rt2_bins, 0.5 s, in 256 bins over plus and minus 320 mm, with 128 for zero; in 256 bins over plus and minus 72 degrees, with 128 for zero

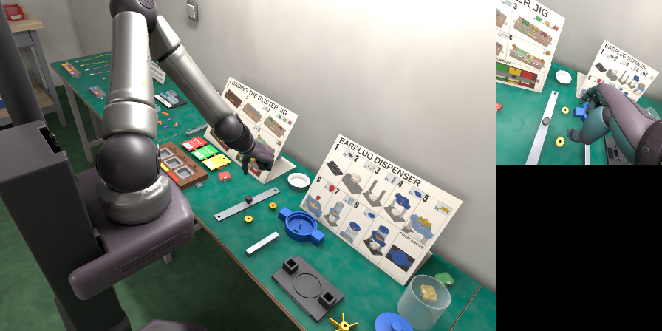R 484 88 1002, 4 12 -99, 95 -30 0, 37, tips 15 11 124, 15 82 125, 6 44 74, -10 40 66, -22 39 60. Base. Camera -107 -524 1683, 53 58 -62, 77 -64 5

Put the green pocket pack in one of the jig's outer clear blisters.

0 141 85 128 132 127 120 158 128 128 128 128 128 128 128 128 128 128 128 128 128 128 128 128 128 128
